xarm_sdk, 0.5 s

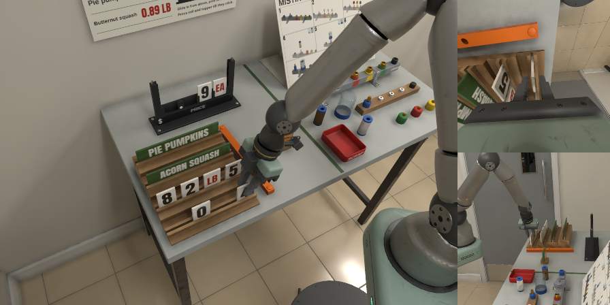R 431 -132 71, 27 21 -94, -62 78 0, 24. Camera 416 369 807, 8 -63 -77, -98 -17 4
arm.set_servo_cartesian([431.2, -131.6, 71.5, -180.0, 19.9, -141.4])
arm.set_gripper_position(184)

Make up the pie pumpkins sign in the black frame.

arm.set_servo_cartesian([431.1, -131.6, 82.9, -180.0, 19.9, -141.4])
arm.set_gripper_position(0)
